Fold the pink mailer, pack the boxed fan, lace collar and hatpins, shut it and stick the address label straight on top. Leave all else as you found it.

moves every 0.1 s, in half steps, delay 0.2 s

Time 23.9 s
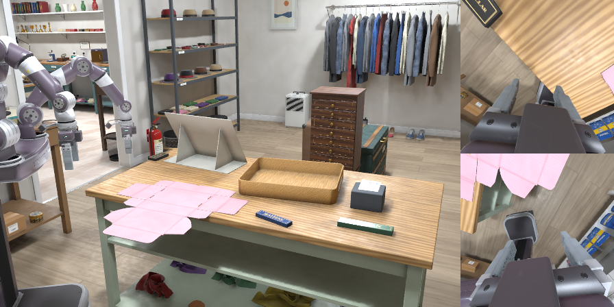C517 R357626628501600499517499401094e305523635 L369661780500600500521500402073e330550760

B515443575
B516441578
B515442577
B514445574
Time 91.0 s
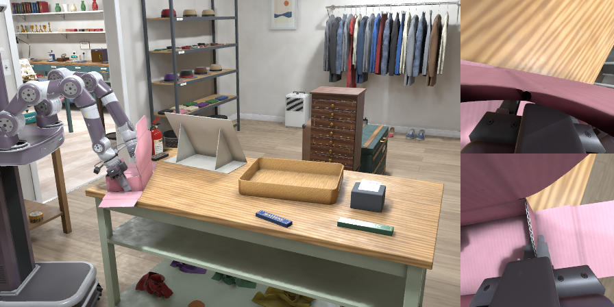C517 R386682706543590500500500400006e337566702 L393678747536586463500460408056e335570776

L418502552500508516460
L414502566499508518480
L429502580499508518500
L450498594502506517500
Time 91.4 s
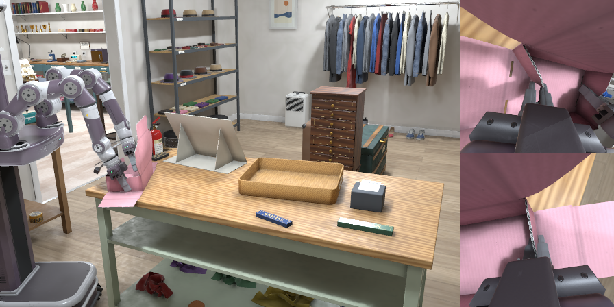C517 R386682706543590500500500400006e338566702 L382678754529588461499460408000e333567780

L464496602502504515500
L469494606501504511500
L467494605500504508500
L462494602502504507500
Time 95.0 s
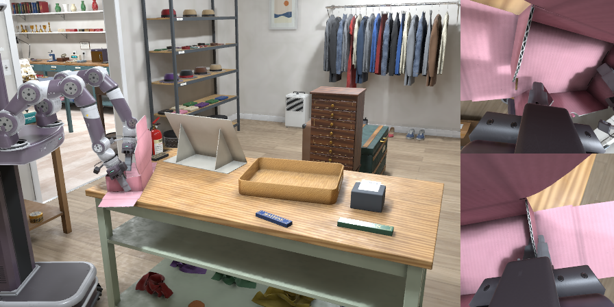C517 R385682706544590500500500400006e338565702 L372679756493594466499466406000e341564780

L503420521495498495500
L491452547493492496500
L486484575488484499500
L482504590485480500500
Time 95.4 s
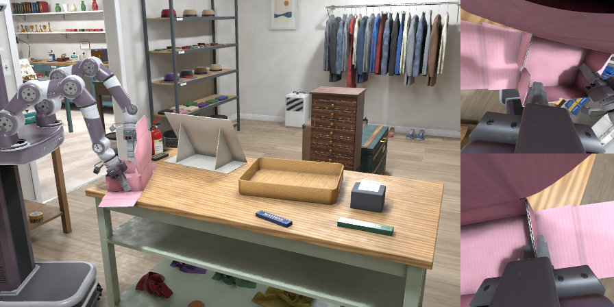C517 R385682706544590500500500400006e338565702 L375661762500593463499463407000e335553784

L481508594486480498500
L482508590486480498500
L480510590486478498500
L480520590486476498500
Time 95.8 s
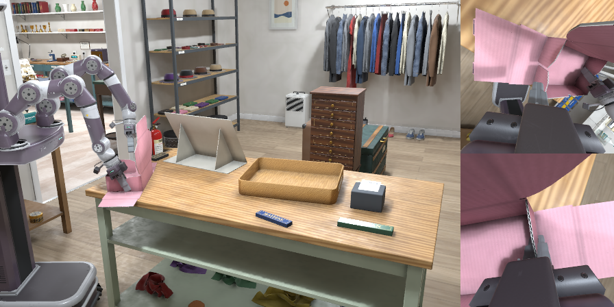C517 R385682706544590500500500400006e338565702 L372662781507588454511453412000e331552798

L479526585486476496500
L478536583485476494500
L478542581485474494500
L477546577485474494500
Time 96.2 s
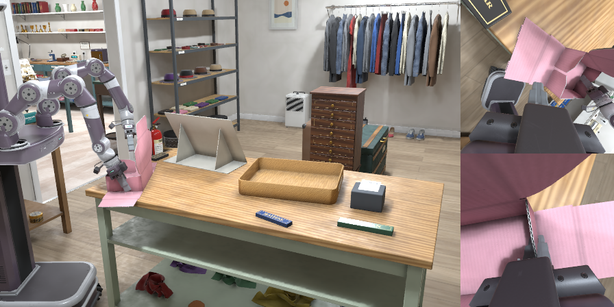C517 R385682706544590500500500400006e338565702 L368666799517582446524443421000e328557813

L479544571485476494500
L486528544491484495500
L493510517
hold
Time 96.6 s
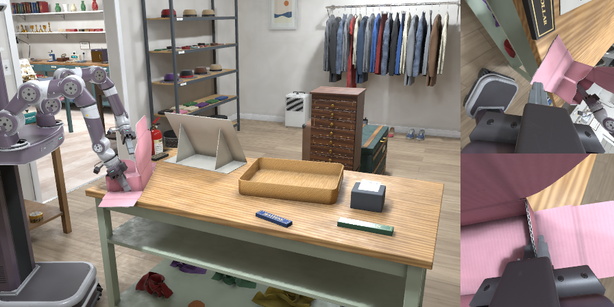C517 R385682706544590500500500400006e338565702 L364675814530574441534433434000e324568829

hold
L501498498
hold
R500504500504500499500 L499502496
R500504500513500499500 L500508492
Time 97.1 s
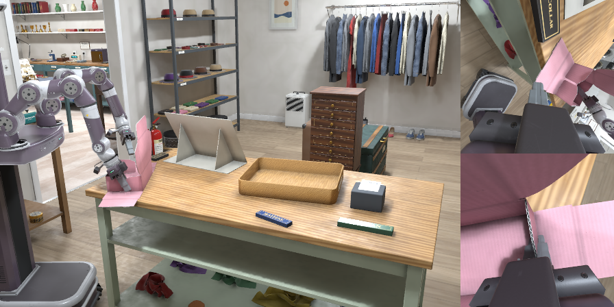C517 R386682706544590500500500400006e338565702 L364676815532574441535433434000e323570831

R501504498519500499500 L501514490
R499504498521500499500 L499516489
R499504498516500500500 L499518489
L499516489
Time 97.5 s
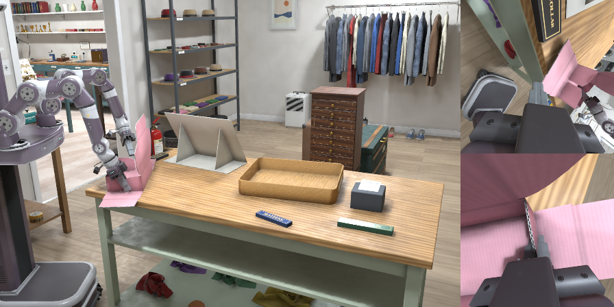C517 R386682706544590506500507400006e337566699 L364677814531574441535433434000e324571831

L501514482
L504510464
L507508450
Re501504498 L506506446e522498473
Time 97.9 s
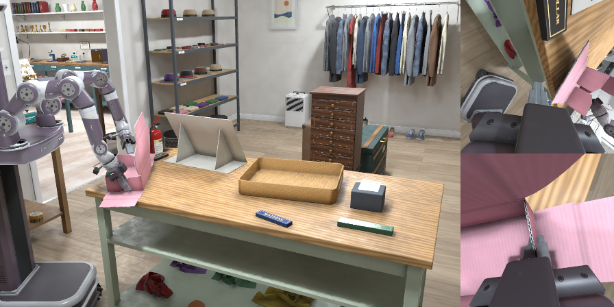C517 R386682706544589512500513401006e338566697 L365681812532574441535433434000e326574830

R499504498496500499500 L506498456500502500500
R499506498490500499500 L506484471500508500500
R499506498484500498500 L508474479500514500500
R498506499482498499500 L507470483500518500500
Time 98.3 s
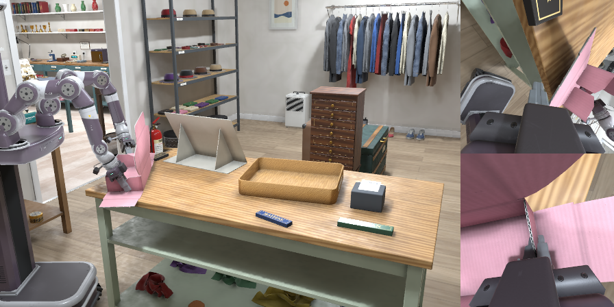C517 R386682706544589511500512401006e338566697 L366682802531575441535433434000e329573825

R496506499485500500500 L507462481502522501540
R494506498492500500500 L506446477504528501500
L511436468506530502540
L516440457506524502539
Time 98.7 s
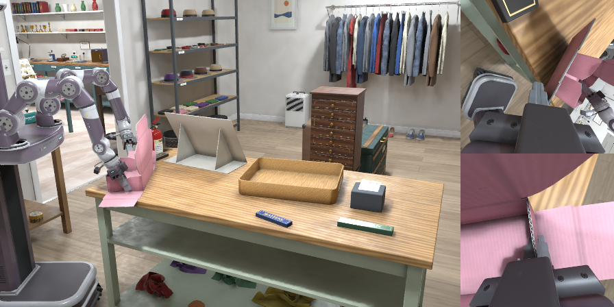C517 R386682706544590502500502400006e336566701 L367677798524575438527434430000e331569821

L523454446506518502540
L527466437503516503519
L527478431502514501507
L524486428499512496500
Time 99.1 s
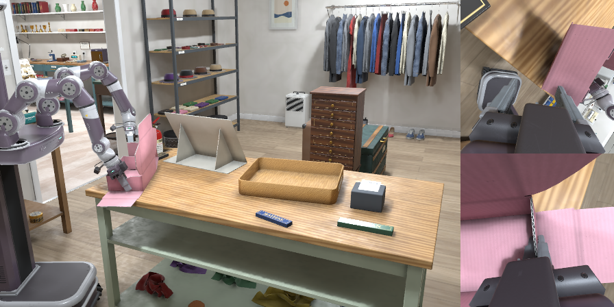C517 R386682706545589501500501400007e336566702 L371665791512578439514438423079e332560813

L522490427499510489489
L520496425497510487500
R494508500 L518502426497508489494
L516510434496504493500
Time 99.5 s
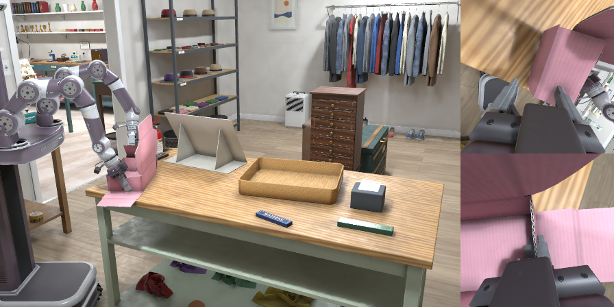C517 R386682706545589499499499400007e337566702 L376662777508578438505438422076e335559803

L515516444499500498500
L511518458509498498500
L508518471521498499500
L503518480531498500500
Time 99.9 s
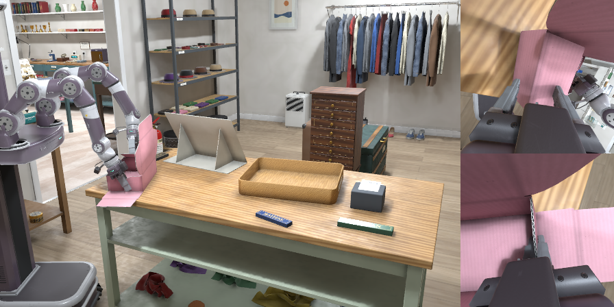C517 R386682706545589499499499400006e337566702 L379664763509577436499436423070e337561796

L504518486534498499496
L505520489535500499500
L505524491535500499497
Re481514493 L504528493535500499500e507502473
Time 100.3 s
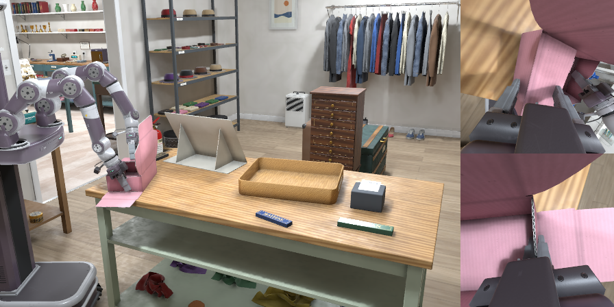C517 R386682705545589498499499400007e337566702 L381668760510588453499453412067e337559787

L502530492535500499500e511510451
L502534494535498499500
L504528499534498497500
L503528505532498490500
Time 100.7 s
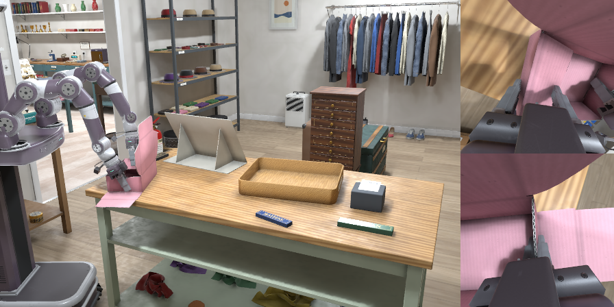C517 R386682705544590497499498400007e335566702 L381673759509597477499478403064e339559778

L507518512526498482490
L508510517517498476492
L511504520512500470485
L511504522510502470500
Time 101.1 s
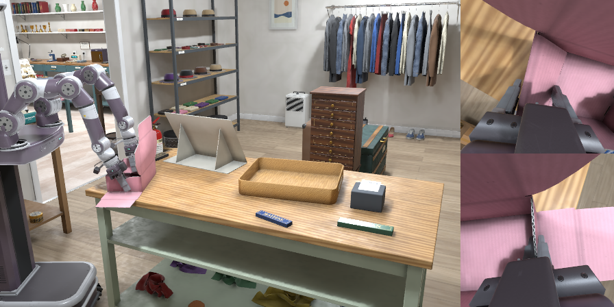C517 R386682705544590498499498400007e335566702 L382678759514599498499498400064e340561769

L510504525510502472474
L511504530511500474500
L511506528512498478490
L509506521510498486490
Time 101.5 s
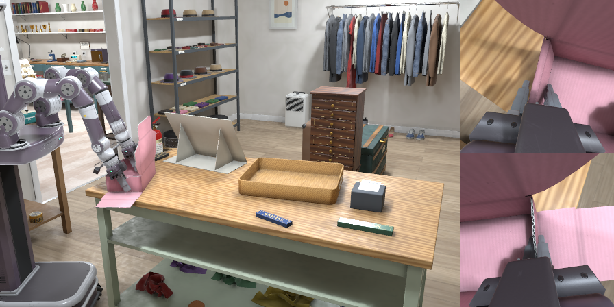C517 R386682705544590499499499400007e335566702 L384679764535594504498506400030e330565771

L505508512507498496490
hold
hold
hold
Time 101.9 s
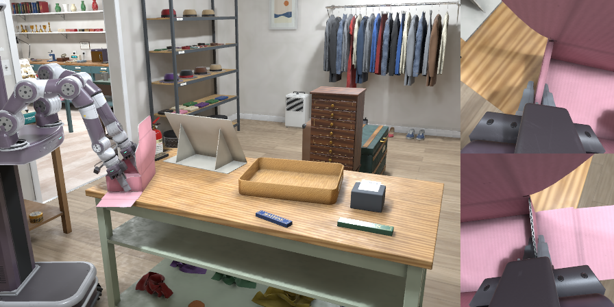C517 R386682705544590498499498400007e335566702 L385680766543590506497508400016e323570773

hold
L504512507506494500507
L504520507
L502528507
L502534507
hold
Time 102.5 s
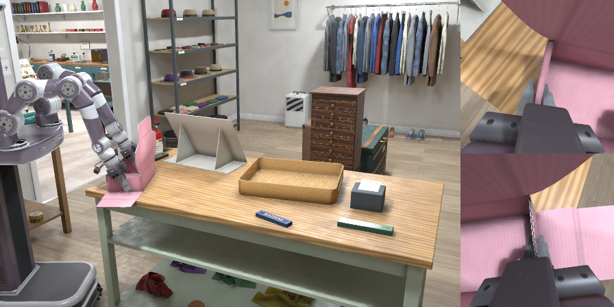C517 R386682705544590498499498400006e335567702 L385680766544590506497508400017e323571773

hold
L500522508
hold
L500522508506494500509
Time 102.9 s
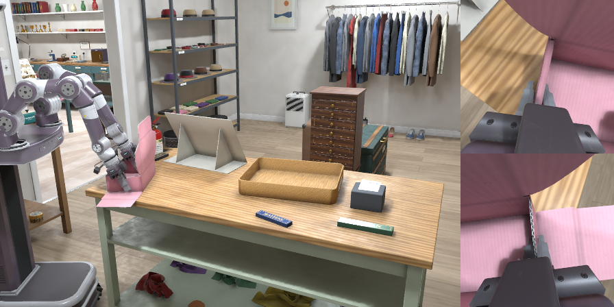C517 R386682705544590498499498400006e335567702 L385681766544590505496508400017e323572773

L500524506
L500522506
L500524506
L500526506
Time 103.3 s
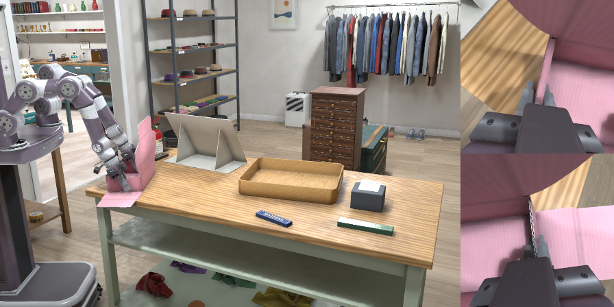C517 R386682705544590498499498400006e335566702 L386683766544589506497509400018e322574773

hold
L500524506504496499510
L500524506504496499505
L500524506504496499500
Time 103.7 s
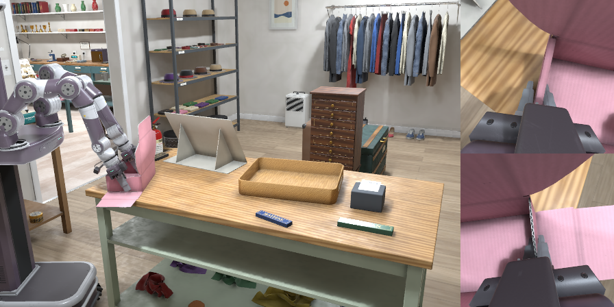C517 R386682705544590498499498400006e335567702 L385683766544590506497509400021e323574773

hold
hold
hold
L513510499497502495500
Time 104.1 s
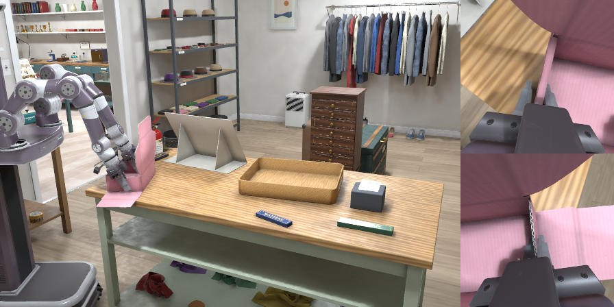C517 R386682705544590498499498400006e335566702 L385683767542590508498510401023e324573773

L522498496495506497500
L526492495493506502500
L518492495495504511500
L505492495496502515500
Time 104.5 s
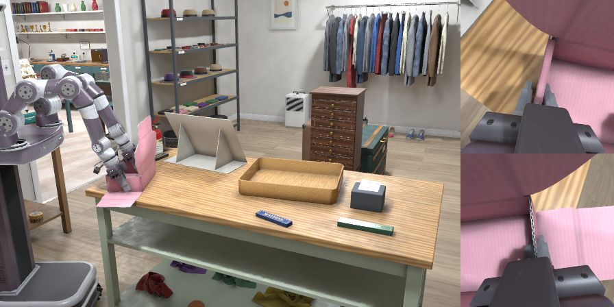C517 R386682705544590498499498400007e335566702 L387683766542591504495507400023e325572773

L496494499498500514500
L496496501498500514500
L494498500500500516500
L493500504501500519500
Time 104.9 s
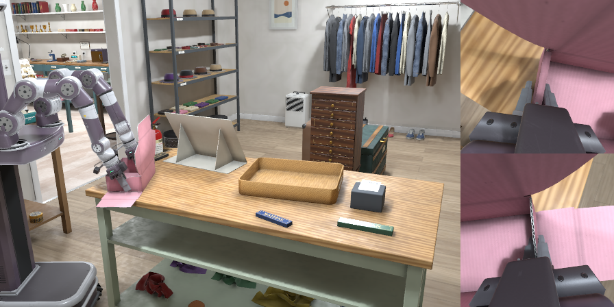C517 R386682705544590499500499400006e335566702 L388682765533594502493504400023e336566772

L487500501501500521500
L486498498499500520500
L486496496496500524500
L486496496496498530500
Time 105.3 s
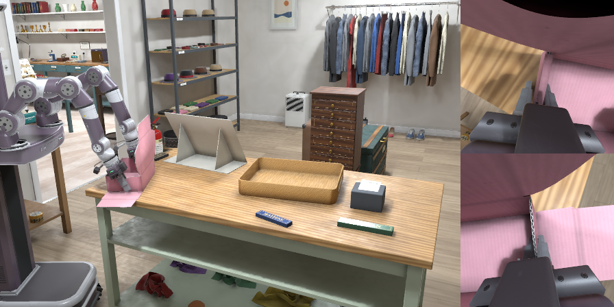C517 R386682705544590499500499400006e335566702 L386681766518598502493503400023e344563772

R499508502501500502524 L489496495497498526477
L492498498498500514500
hold
R495506503
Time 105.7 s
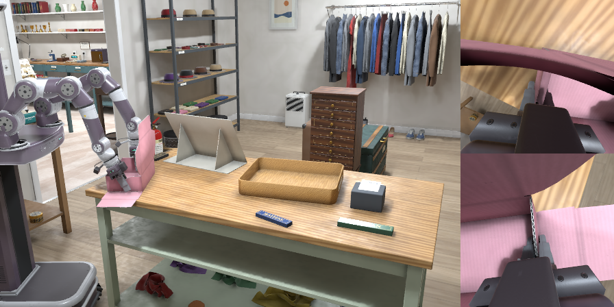C517 R386682706544590500500500400027e335566702 L384681765501600501493501400013e345565773

L497496497499500504500
hold
R494496500504502493500
R492478500509504482500
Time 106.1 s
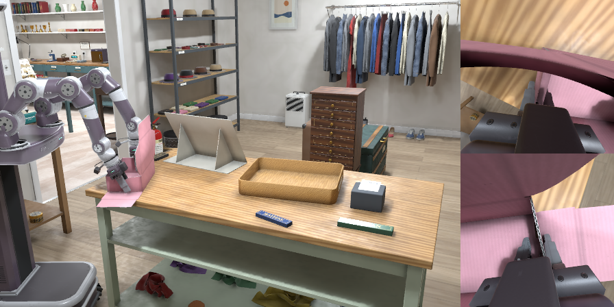C517 R386682705544590500500500400030e335566702 L384681765501600501493501400013e345565773

R488460499513506483500 L498498499
R485448500512506495500
R484448500507502512500
R482452499501500525500
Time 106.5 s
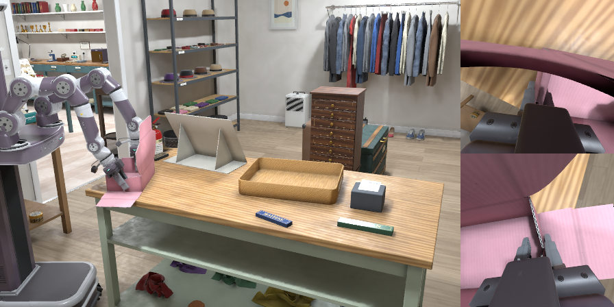C517 R384677705551586504497506400030e331564700 L384681765499600501493501400013e346565773

R478456498497500532500
R476456498497500534500
R475456500497500534500 L498498499
R475454500495500534500
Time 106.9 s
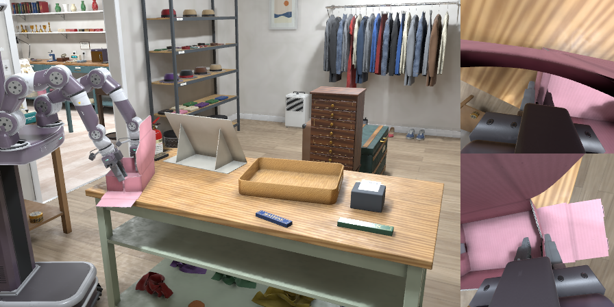C517 R380667705536593504495507400030e326554699 L384681765500600501493501400013e346565773

R476466483507502529470
R475484454526510519500
R476500434541516509500
R481504424546518504500
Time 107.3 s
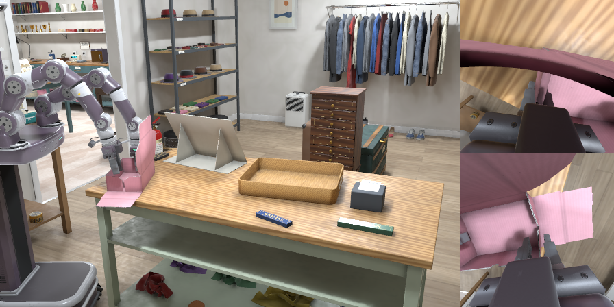C517 R375659702516599506492508401012e324548697 L384681765500600501493500400013e346565773

R483504425547518502500
R481506424545518502500
R481510426539520500500
R478518428534520499500
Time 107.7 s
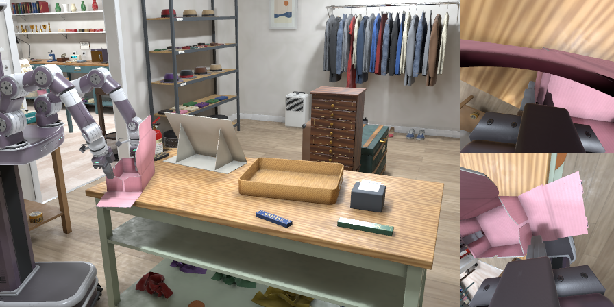C517 R371661687515592536479539410000e323551679 L384681765500600501493501400013e346565773

R476530429526522495500
R474538429521524493500
R474542429516526494500
R474544429514526493500
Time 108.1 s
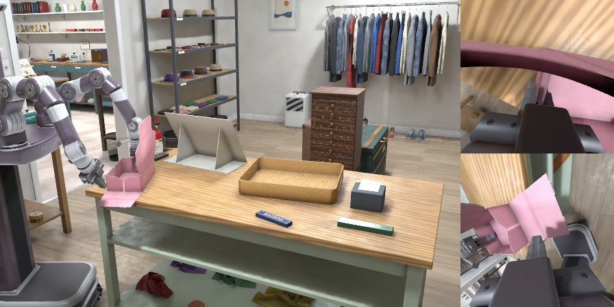C517 R367665671524581554468559426000e321560662 L384681765500600501493501400013e346565773

R478536444510520494500
R486518474
hold
hold
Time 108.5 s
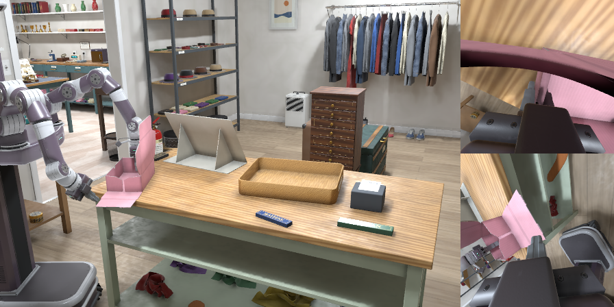C517 R362673658536574557460567438000e317570648 L384681765500600501493501400013e346565773

hold
R499498502500500500500
hold
L498496501
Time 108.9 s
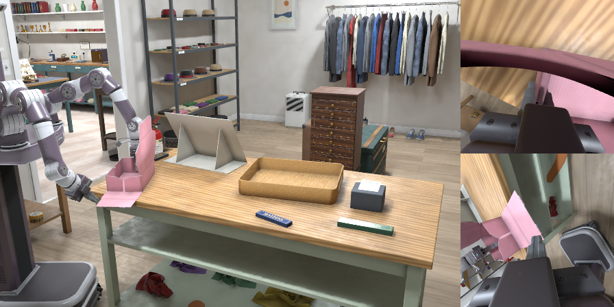C517 R362674658536574556460567437000e317571648 L384681765500600501493501400013e346565773

R498498501
hold
hold
R497508503 L497498503492500500500
R497518505 L499498504484500500500
